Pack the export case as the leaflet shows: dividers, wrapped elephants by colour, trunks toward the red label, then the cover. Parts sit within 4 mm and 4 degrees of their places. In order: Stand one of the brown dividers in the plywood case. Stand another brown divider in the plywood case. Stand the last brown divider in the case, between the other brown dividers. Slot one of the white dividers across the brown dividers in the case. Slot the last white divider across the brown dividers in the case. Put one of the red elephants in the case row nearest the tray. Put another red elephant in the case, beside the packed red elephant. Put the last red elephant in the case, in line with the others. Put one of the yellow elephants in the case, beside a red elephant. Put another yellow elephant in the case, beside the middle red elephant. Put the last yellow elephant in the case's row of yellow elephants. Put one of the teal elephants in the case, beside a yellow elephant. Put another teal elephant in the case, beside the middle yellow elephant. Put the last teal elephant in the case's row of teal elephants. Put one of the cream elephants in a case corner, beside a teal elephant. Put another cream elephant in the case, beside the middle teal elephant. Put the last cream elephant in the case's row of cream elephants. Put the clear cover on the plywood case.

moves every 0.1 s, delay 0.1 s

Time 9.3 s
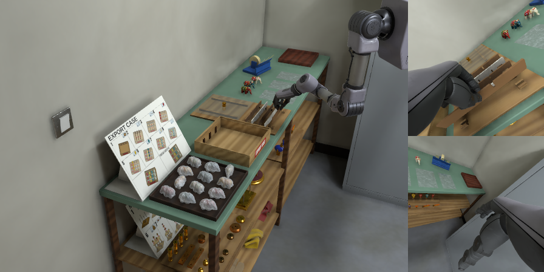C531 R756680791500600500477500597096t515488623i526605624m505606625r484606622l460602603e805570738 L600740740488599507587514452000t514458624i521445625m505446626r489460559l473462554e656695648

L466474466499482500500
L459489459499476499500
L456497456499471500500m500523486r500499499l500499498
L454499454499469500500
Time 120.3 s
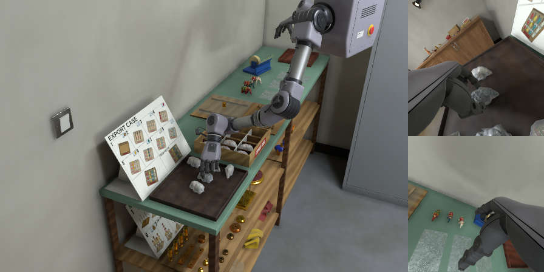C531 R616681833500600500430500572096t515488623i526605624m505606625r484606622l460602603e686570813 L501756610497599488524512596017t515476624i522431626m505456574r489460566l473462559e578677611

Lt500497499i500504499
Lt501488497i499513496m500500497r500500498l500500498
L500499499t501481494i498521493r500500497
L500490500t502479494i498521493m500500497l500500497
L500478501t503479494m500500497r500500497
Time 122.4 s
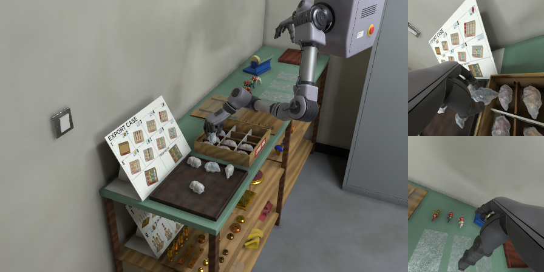C531 R616681833500600500431500572096t515488623i526605624m505606625r484606622l460602603e686570813 L510738662492600498599508509015t514474624i522433625m505455562r488457556l472460551e595678608

L508499524501541499500
L509500524501540498500
L509500523500540498500
L510499523500541499500
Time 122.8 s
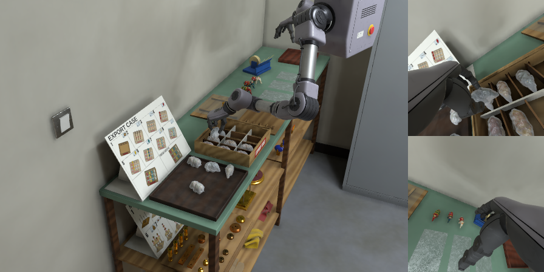C531 R616681833500600500431500572096t515488623i526605624m505606625r484606622l460602603e686570813 L513738672494600501588506452015t514474624i522433625m505455562r488457556l472460551e591672601

L512499521501540499500
L514499521500540499500
L516499519500539499500
L518499517500539499500
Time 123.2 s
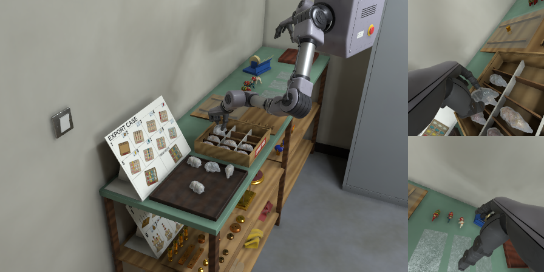C531 R616681833500600500431500572096t515488623i526605624m505606625r484606622l460602603e686570813 L519738681496600503548504412015t514474624i522433625m505455562r488457556l472460551e583668599

L520499513500541499500
L522499511499540499500
L525499511499540499500t505478493
L527500511499536499500
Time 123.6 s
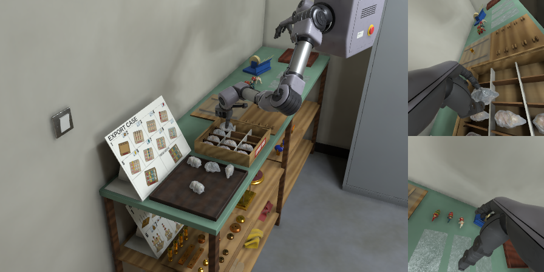C531 R616681833500600500431500572096t515488623i526605624m505606625r484606622l460602603e686570813 L529738686497600502492502400015t515474624i522433625m505455562r488457556l472460551e574666601

L525502510500526499500
L519505507500513499500
L511504504500505499500
L504501502500502499500
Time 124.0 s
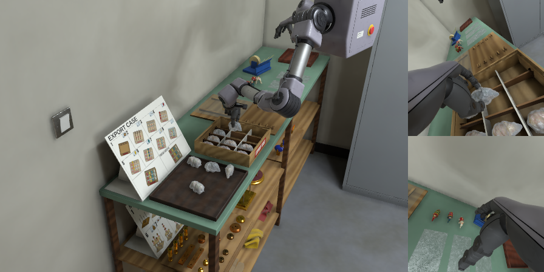C531 R616681833500600500431500572096t515488623i526605624m505606625r484606622l460602603e686570813 L537739689499600503467502406015t515474624i522433625m505455562r488457556l472460551e577672606

hold
hold
L500506500
L500513500
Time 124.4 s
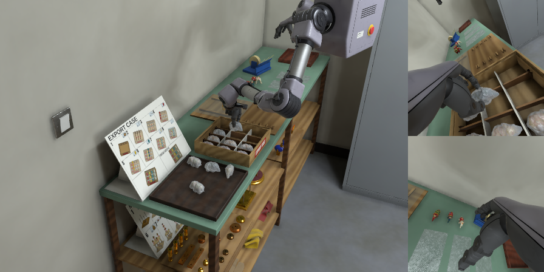C531 R616681833500600500431500572096t515488623i526605624m505606625r484606622l460602603e686570813 L537740689499600503466502406015t515474624i522433625m505455562r488457556l472460551e577673607

L500519500
L500521500
L500522500
L500522500
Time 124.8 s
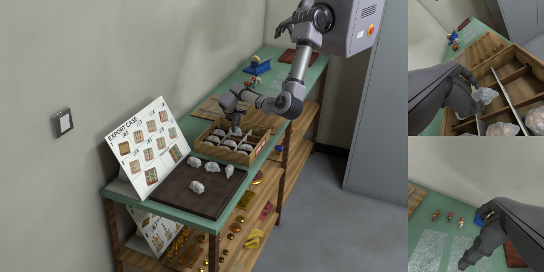C531 R616681833500600500431500572096t515488623i526605624m505606625r484606622l460602603e686570813 L537749689499600503466502406015t515474624i522433625m505455562r488457556l472460551e581678612

L500518500
L499514500t503484496i498515496
L500508500t501495499i499505499
L500504500t500501500i500500499
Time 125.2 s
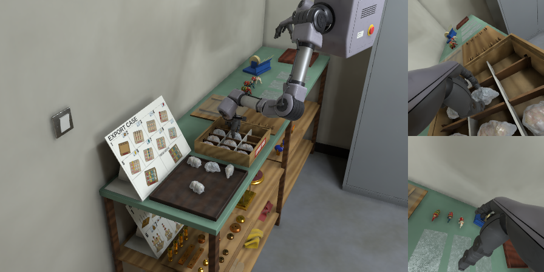C531 R616681833500600500431500572096t515488623i526605624m505606625r484606622l460602603e686570813 L537755689499600503466502406015t515474624i522432625m505455562r488457556l472460551e583681616

Li500500499
Lt500501500i500499500
hold
Lt500501500
